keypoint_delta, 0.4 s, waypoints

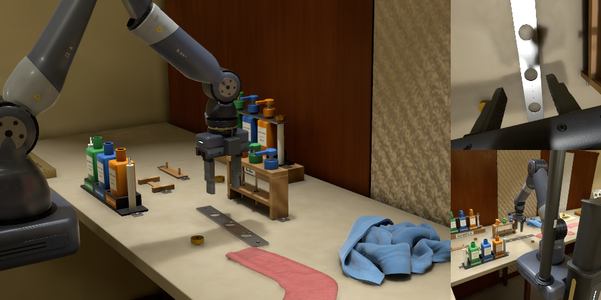R -18 456 1519, -2 100 0, 81 1 59, 56. Base. Camera 549, -1 24 97, 100 3 0

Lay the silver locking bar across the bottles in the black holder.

R508509492499501510513498488 B500500500
